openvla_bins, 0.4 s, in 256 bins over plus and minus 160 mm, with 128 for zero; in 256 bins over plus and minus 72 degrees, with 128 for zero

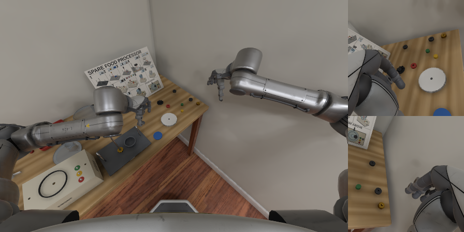R 202 -128 661, 0 62 79, -20 -77 61, 104, tips 9 -10 133, 25 112 135, 6 113 135, -11 113 131. L -125 4 609, 12 63 76, -23 77 -60, 35, tips 14 -15 126, 16 -86 128, 7 -47 80, -11 -44 71. Base. Head 0 52. Camera 684, 0 -61 -79

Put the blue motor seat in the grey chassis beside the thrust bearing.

125 128 125 128 128 128 255 128 128 128 128 128 128 128 128 128 128 128 128 125 129 126 128 128 128 86 128 128 128 128 128 128 128 128 128 128 128 128 134 120 125 128 128
